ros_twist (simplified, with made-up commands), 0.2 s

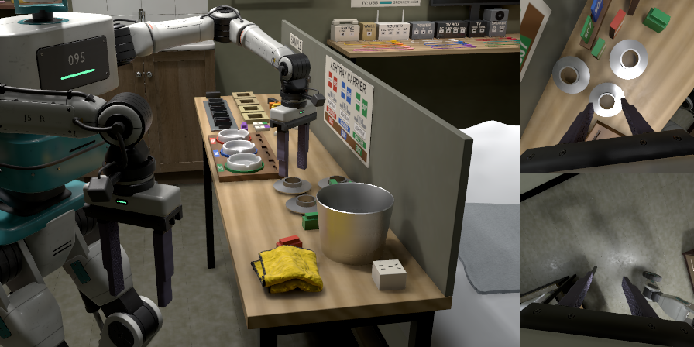R 549 -347 128, 0 0 -100, -100 -9 0, 70. L 476 378 58, 0 0 -100, -26 -96 0, 64. Base. Camera 1042 -943 606, -42 83 -36, 90 45 0

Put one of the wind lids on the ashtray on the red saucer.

right_twist: {linear: {x: 0.000, y: 0.000, z: 0.000}, angular: {x: 0.00, y: 0.00, z: 0.00}}
right_gripper: {position: 0.070}
left_twist: {linear: {x: -0.001, y: -0.001, z: -0.009}, angular: {x: 0.00, y: 0.00, z: 0.00}}
left_gripper: {position: 0.064}
cmd_vel: {linear: {x: 0.000, y: 0.000}, angular: {z: 0.00}}
